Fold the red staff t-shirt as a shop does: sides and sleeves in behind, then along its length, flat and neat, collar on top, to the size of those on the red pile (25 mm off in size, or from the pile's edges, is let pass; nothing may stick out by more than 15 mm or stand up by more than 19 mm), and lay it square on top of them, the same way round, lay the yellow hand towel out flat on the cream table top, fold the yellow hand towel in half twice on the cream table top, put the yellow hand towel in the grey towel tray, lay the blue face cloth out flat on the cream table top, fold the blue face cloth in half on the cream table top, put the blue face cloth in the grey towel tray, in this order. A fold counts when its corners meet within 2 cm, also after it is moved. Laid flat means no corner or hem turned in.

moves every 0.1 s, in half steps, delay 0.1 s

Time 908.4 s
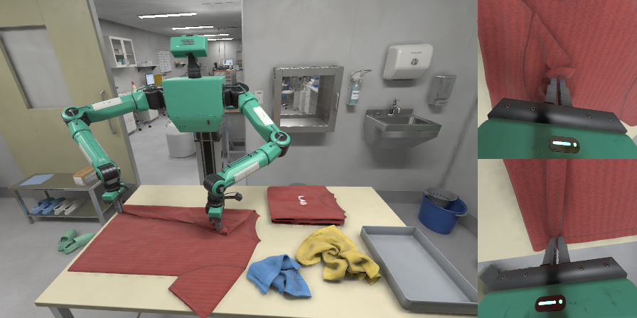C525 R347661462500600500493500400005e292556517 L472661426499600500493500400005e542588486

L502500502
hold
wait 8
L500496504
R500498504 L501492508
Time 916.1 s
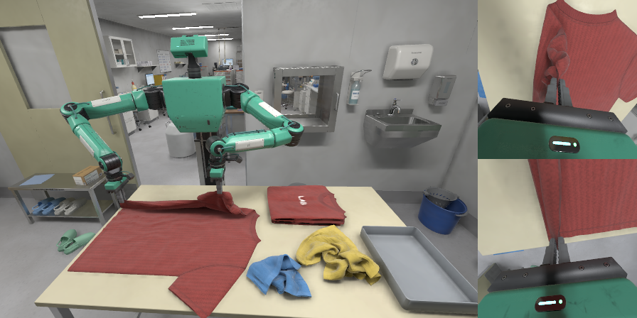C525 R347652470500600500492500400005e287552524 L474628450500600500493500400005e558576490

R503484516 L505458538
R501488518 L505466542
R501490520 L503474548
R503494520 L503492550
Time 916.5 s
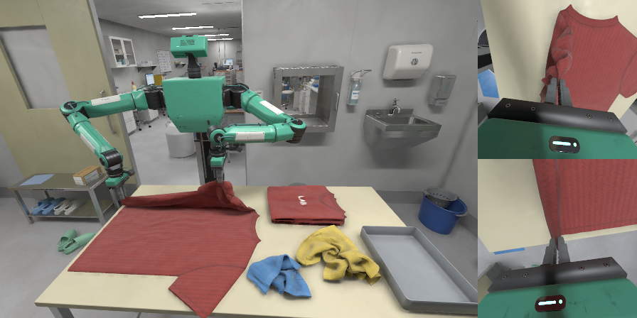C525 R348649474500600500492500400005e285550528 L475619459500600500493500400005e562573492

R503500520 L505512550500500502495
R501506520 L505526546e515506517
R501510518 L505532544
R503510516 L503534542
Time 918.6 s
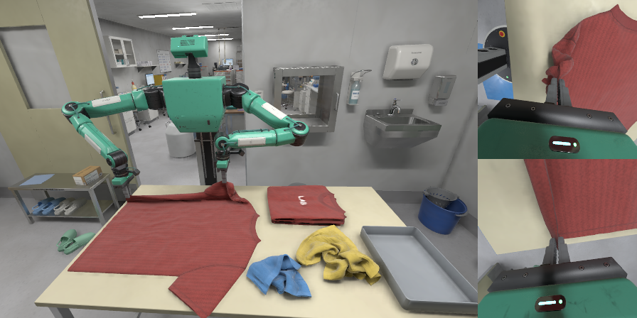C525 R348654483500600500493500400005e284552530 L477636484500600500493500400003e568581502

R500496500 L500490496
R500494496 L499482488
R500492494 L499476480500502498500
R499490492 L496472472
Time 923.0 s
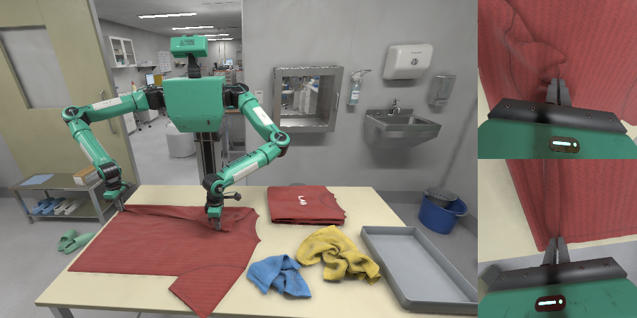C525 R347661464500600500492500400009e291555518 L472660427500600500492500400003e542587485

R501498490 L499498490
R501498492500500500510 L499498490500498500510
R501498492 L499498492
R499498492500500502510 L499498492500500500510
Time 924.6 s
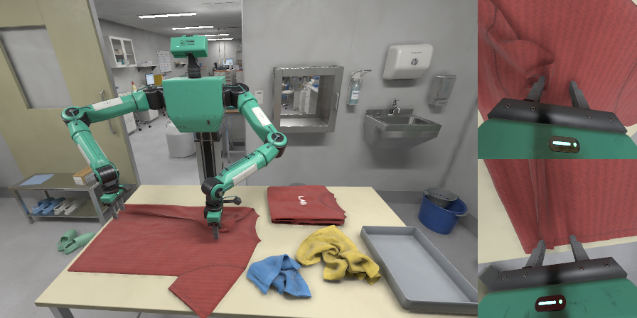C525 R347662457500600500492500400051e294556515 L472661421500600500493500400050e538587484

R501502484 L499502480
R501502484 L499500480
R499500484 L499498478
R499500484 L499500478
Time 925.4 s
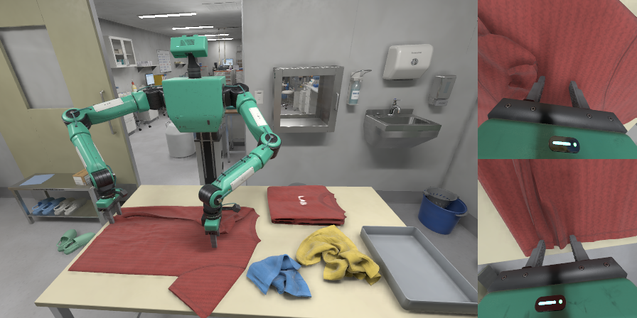C525 R346662449500600500492500400051e297557511 L471662411500600500493500400050e531587480

R501500482 L499498478
R501498482 L499498478
R499498480 L501498478
R499498480 L499498478
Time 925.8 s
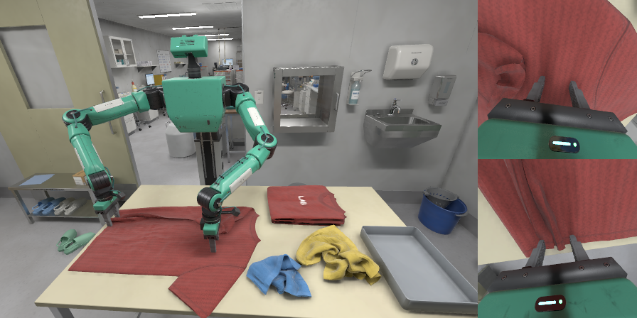C525 R346662445500600500492500400051e299558509 L471662405500600500493500400050e526586478

R501498480 L499498478
R501498480 L501496480
R501500480 L499496480
R499498482 L499498480
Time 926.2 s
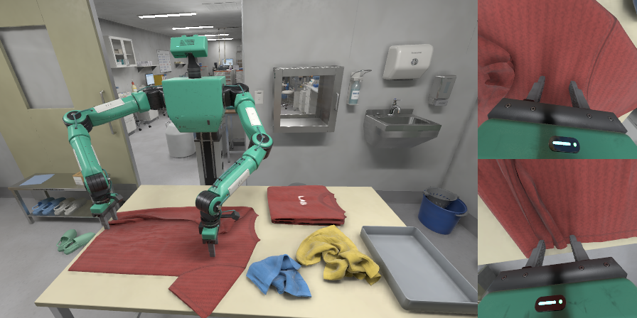C525 R346662440500600500492500400051e301559506 L470662400500600500493500400050e521585476

R499498486 L499500486
R499500492 L501498492
R502500498
hold
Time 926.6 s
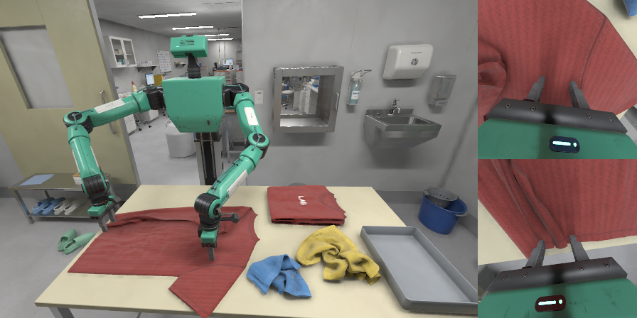C525 R345662437500600500492500400051e303559505 L470662397500600500493500400050e517584475

R500498502
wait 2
R502498504 L500496504
R503498510 L501490508
R501500516 L499484514e510492499
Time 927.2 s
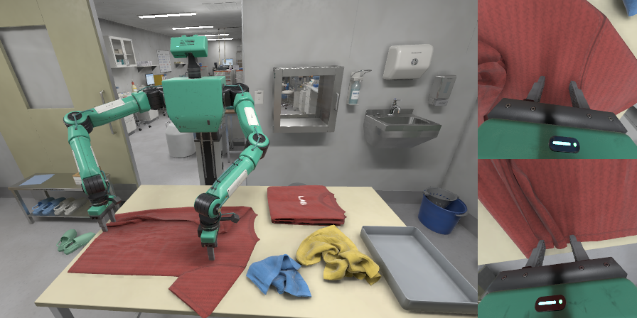C525 R345662437500600500492500400050e302559505 L470662397500600500493500400050e517584475

R501500522 L499480520e516490499
R502498524 L499478522
R504498526 L500480524
R504500526e496496502 L500482526
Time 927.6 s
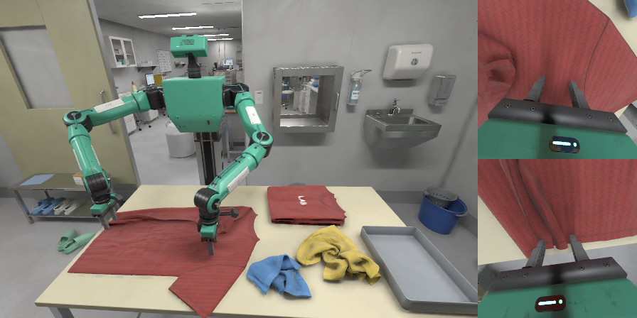C525 R346662441500600500492500400050e301559507 L469658400500600500492500400050e522583475

R504500524500498498500 L498484526
R502500524 L500486526
R502500526500500500500 L498486528
R502498528 L498488530
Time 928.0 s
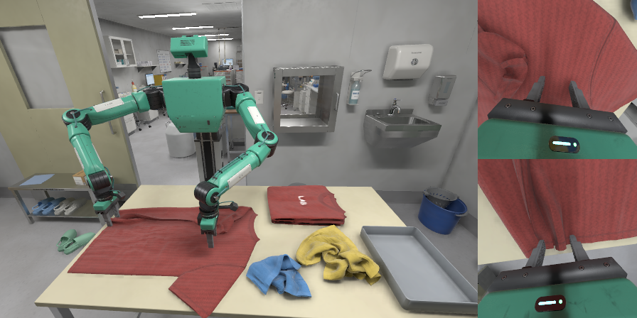C525 R346662447501600500493500400050e298557510 L469655406500600500493500400050e529583477

R504498526 L498490530
R504500524 L498492530
R502500524 L500494530
R502500524 L498494530
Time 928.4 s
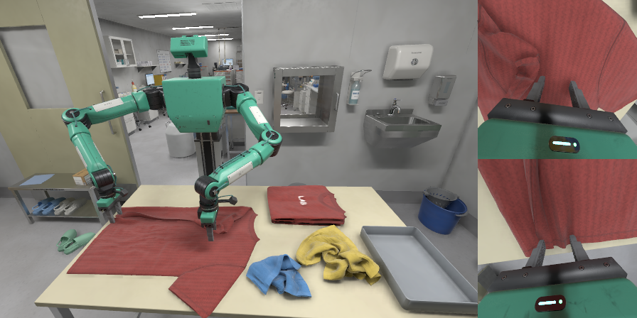C525 R346662452500600500493500400050e296557512 L468653413500600500493500400050e533583479

R501500522 L498492530
R503498522 L500494530
R503498522 L500496530
R503500522 L500496528
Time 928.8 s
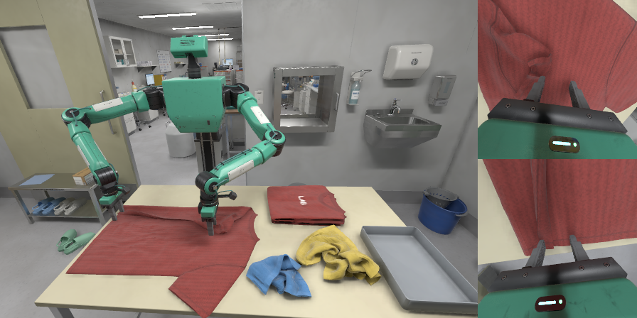C525 R347662456500600500493500400050e294557515 L468652419500600500493500400050e537584481

R501500520 L500496528
R501498514 L499498522e506496502
R501498510 L499498514
L500498506
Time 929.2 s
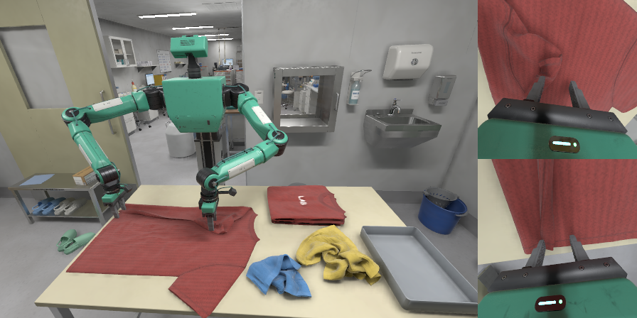C525 R347662460500600500493500400050e293557516 L467652424500600500493500400050e539584482

hold
hold
R502486502
R502472502
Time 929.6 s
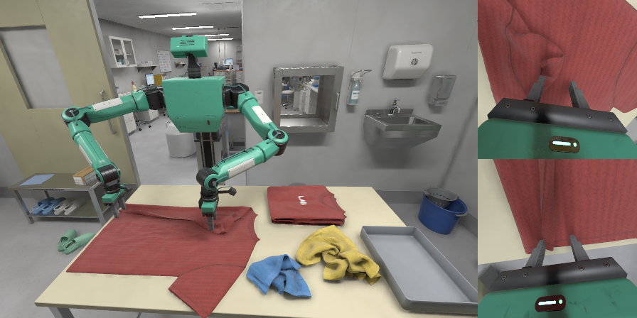C525 R347662460500600500493500400050e293557516 L467652424500600500493500400050e539584482

R502464502
R502462502
R500462500e498482500
R502468500500502502500e500480496
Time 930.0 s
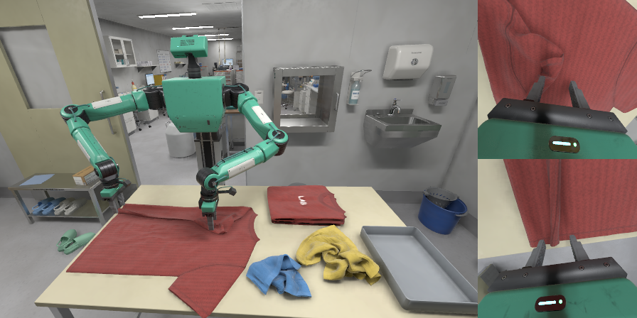C525 R347655460500600500493500400051e291554518 L467652424500600500493500400050e539584482

R502482500e502492496
R502494502
hold
hold
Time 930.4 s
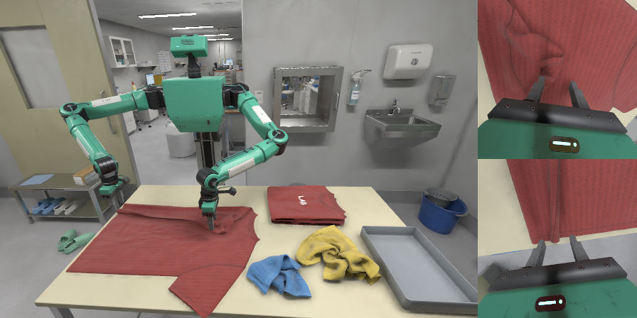C525 R347652460500600500492500400051e291551518 L467652424500600500493500400050e539583482

R501498508500500500495 L503498510498500500495
R503498512500500500487 L505498520498500500487
R503498516498500500500 L508500528
R503498520496498500490 L510500531498500500490
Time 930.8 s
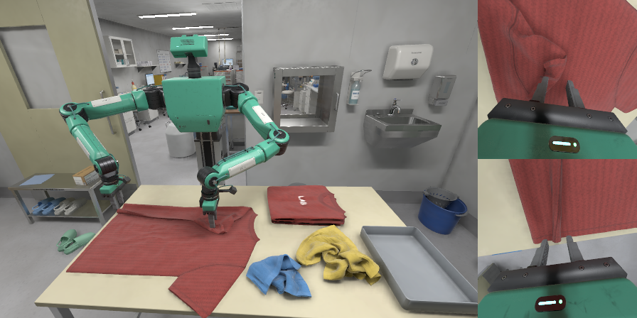C525 R347652461500600500492500400038e290551519 L468652427500600499493499400037e541584483

R503500522 L510500533
R503500522498500498488 L510500533496500500488
R501502520 L510504533
R503504520496500500485 L510506533498500502485
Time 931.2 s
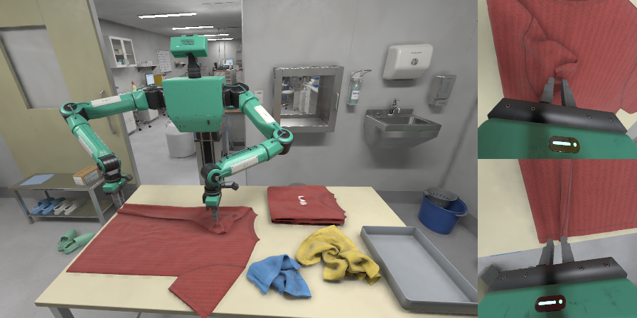C525 R348652466500600498493498400016e289552522 L470652434500600497493497400015e546585486

R503510518 L510510529496500502500
R503516516496500500500 L512516523496500500500
R501526510 L507526516
R500530506 L505528508
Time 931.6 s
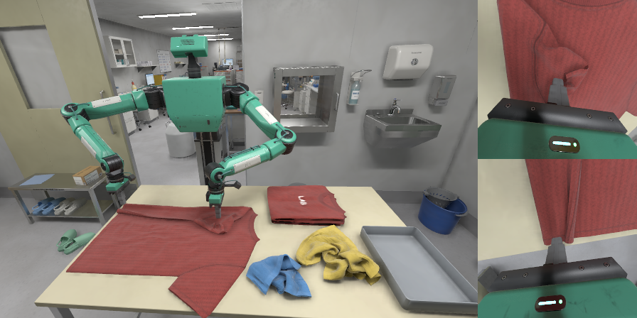C525 R348657469500600495493495400000e288554524 L472656439499600495493495400000e551587490

R502526502 L502524504
R502518502 L502518504
R500508502
L500500502498500500500
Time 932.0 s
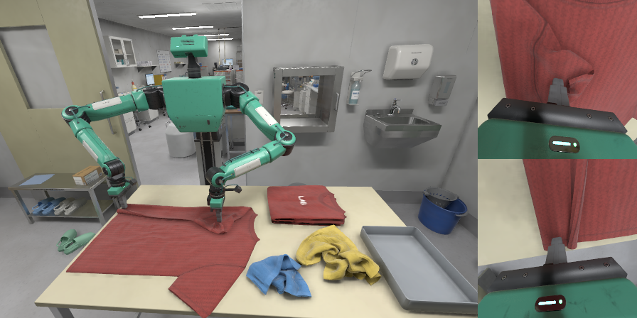C525 R348661469500600495493495400000e289556523 L472661440500600495493495400000e550588491

hold
R502498502
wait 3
L502496500
hold
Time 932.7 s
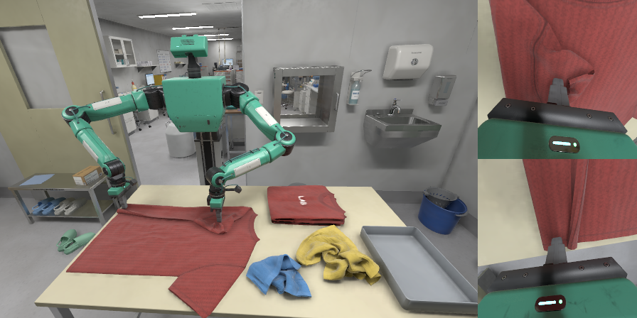C525 R348661469500600495493495400000e289556523 L472661440500600494493494400000e550588491

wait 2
L500500502
hold
R500500502 L500502502
hold
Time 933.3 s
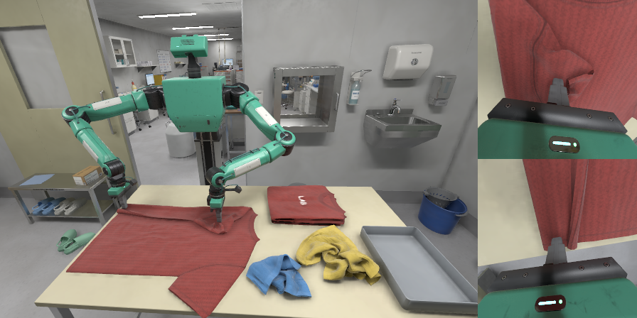C525 R348661469500600495493495400000e289556523 L472661440500600494493494400000e550588491

R502502502
L500500502
L502502502
R500500502 L502502502
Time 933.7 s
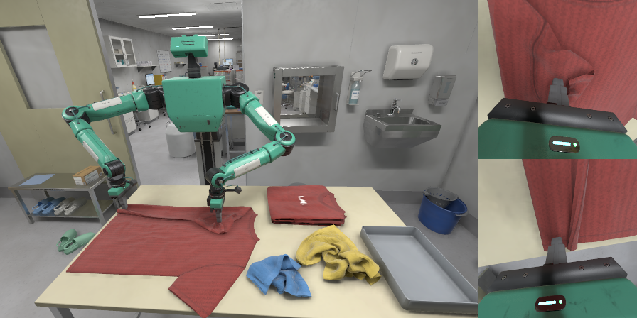C525 R348662469500600495493495400000e289556522 L472661440500600494493494400000e550589491

hold
R500500502 L500500502
R502500502
R502500502 L500502502
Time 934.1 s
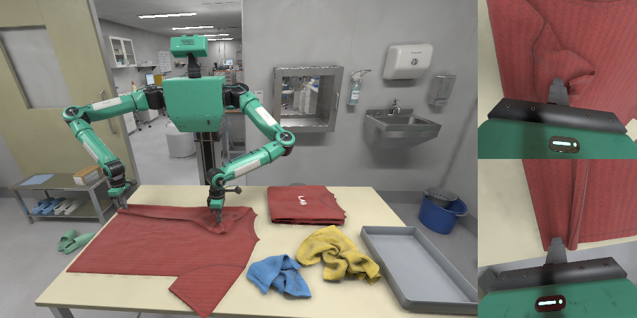C525 R348662469500600495493495400000e289556522 L472662440500600494493494400000e550589491

hold
R500500502
hold
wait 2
R501498492500500500518 L501498492500500500518
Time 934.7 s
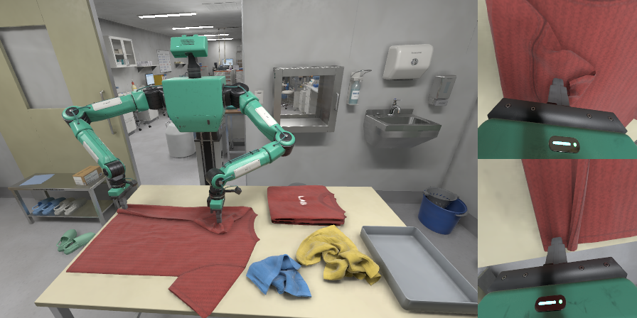C525 R348662469500600495493495400000e289557522 L472662440500600494493494400000e550589491

R501498484500500500527 L501498484500500500527
R499498486 L499498484
R499496490500500500509 L499496490500500500515
R499496492 L501496492
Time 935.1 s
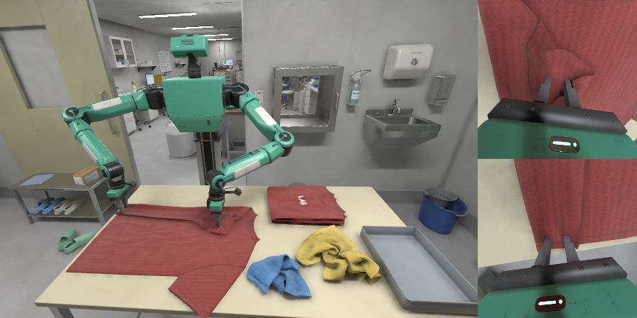C525 R348663466500600495493495400027e290557521 L472662437500600494493494400027e548589490

R499498492500500500509 L501498492500500500509
R501498490 L499498492
R501498490498500500509 L499498492500500500509
R501498492 L501498492
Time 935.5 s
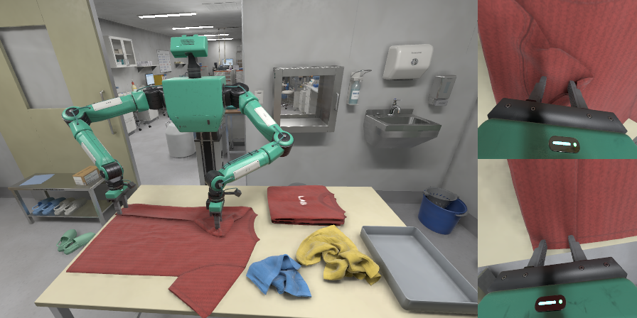C525 R348662464500600495493495400045e291557520 L472662435500600494493494400045e547589489

R500498494500500500509 L502498494500500500509
R499498492 L500498494
R499498490500500500509 L499498492498500500509
R499498492 L499498490
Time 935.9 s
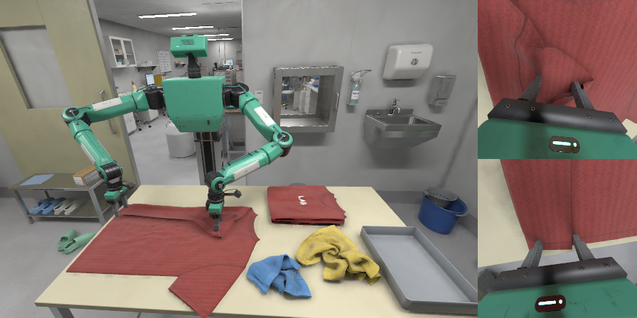C525 R347662462500600495493495400063e291557519 L472662433500600495493495400063e546589489

R501496492500500500509 L499498492500500500509
R501496492 L499496492
R499498492500500500509 L501496492500500500509
R499498492 L501498492
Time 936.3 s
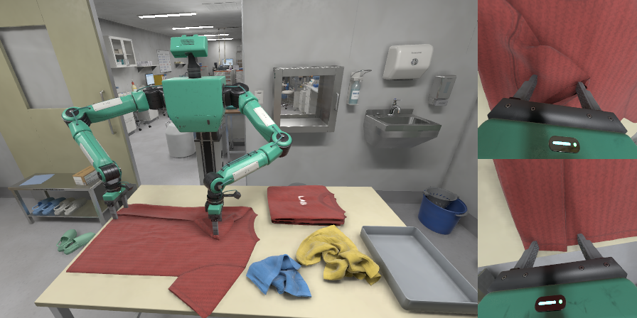C525 R347662460500600495493495400081e292557518 L471662430500600494493494400081e545589488

R501498492498500500509 L501498490500500500509
R501498492 L499498490
R501498492500500500509 L499496492500500500509
R501498490 L501498492
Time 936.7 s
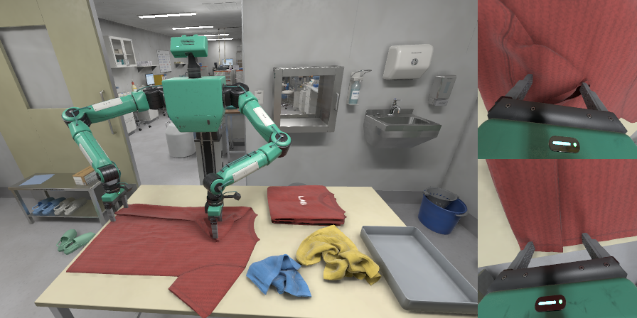C525 R347662458500600495493495400099e293557517 L471662428500600495493495400099e544588487

R499496490 L501498492
hold
hold
hold
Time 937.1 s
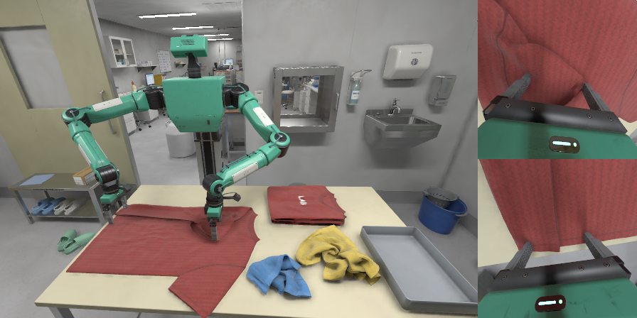C525 R347662456500600495493495400108e293557516 L471661426500600495493495400108e543588486

hold
hold
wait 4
R500484500500500502500 L502486502
R500470498500500502481 L500472500500500502490
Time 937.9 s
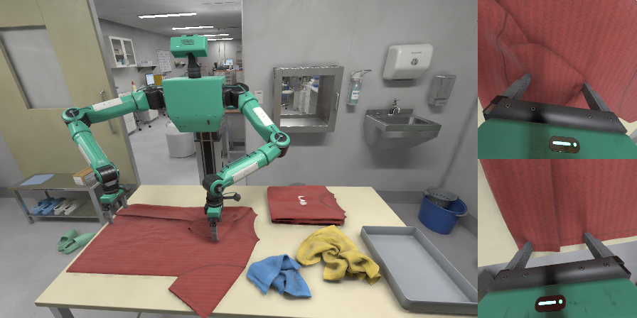C525 R347661456500600495493495400108e293557516 L471661426500600495493495400108e543588486

R495460492 L495460490500500502481
R489462485502500502474 L491456483502500500471
R480470471504500502500 L482462475504500500500
R473478460504500500485 L476472468504500500486
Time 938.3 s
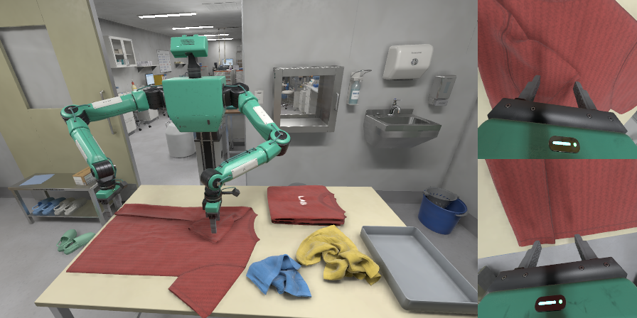C525 R345654453499600496493496400070e292554517 L470653423499600496493496400069e542585484

R471484456e511492483 L472476464
R469488458502500500488e513494481 L472478464502500500487
R469488458e515498479 L474480466
R471490460502500500492 L474482468502500500493
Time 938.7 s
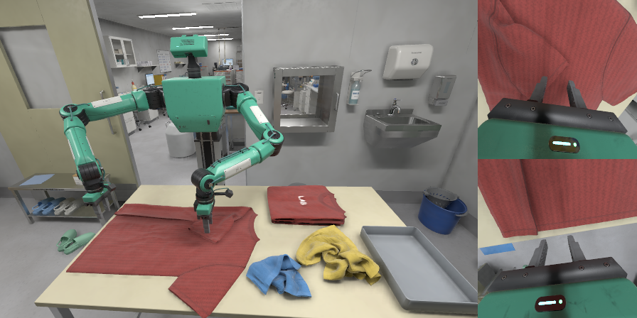C525 R337650442500600498493498400043e295552513 L463648414500600498493498400042e531582478

R474492466 L476484472
R480494473502500502500 L483488479
R491494487 L493494490500500500500
hold
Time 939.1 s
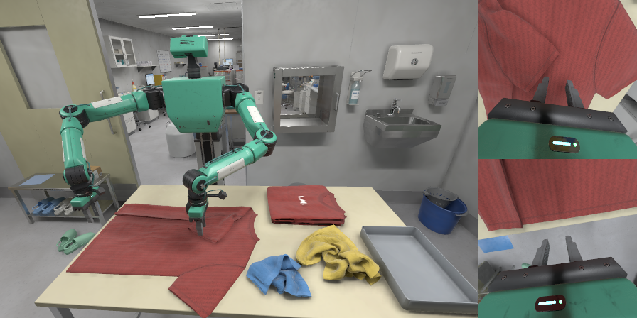C525 R333649435500600500493500400035e297552510 L458646409500600500493500400035e524581475

hold
hold
L500498502
B506502500
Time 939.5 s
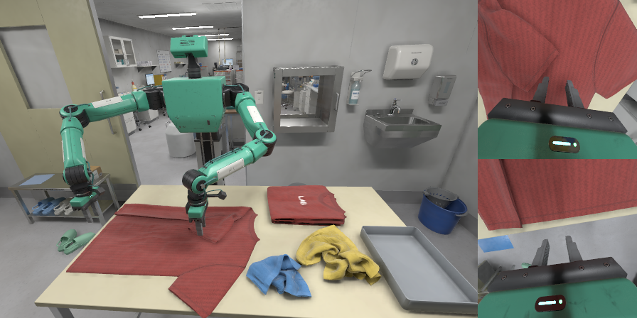C525 R333649436499600500493500400035e297552510 L459646409500600499493499400035e524581475

B515505500
B526508499
R504502496 B535510499
B541513500
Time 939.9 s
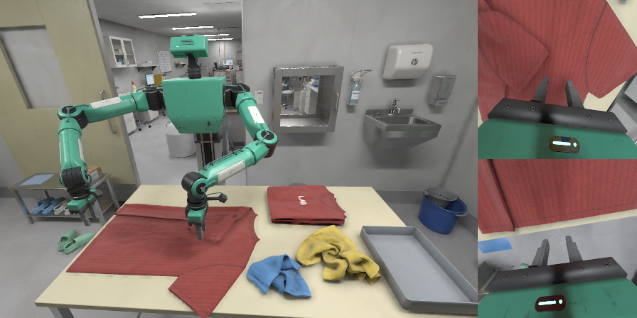C525 R334649428499600500493500400035e298553504 L460645401500600499492499400035e525581468

B545514500
B547514499
B546514499
B542513500
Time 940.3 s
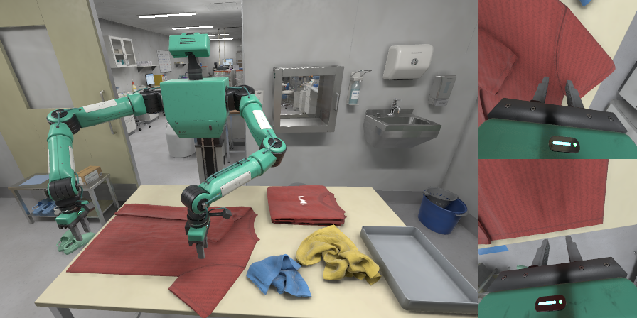C525 R339649407499600500493500400035e302552485 L464646380500600499492499400035e530581449

B535511500
B527509500
B517506499
B507502500
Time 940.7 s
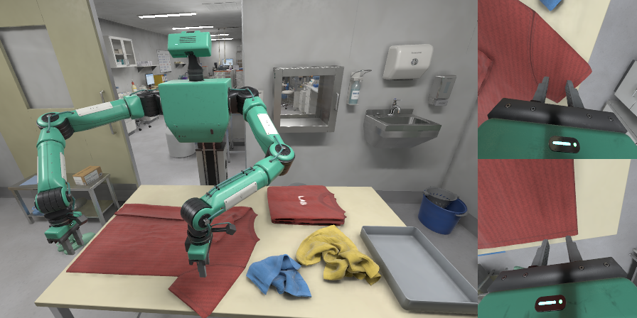C525 R342650392499600500493500400035e306552469 L468646365500600500492500400035e534581432

hold
hold
hold
hold
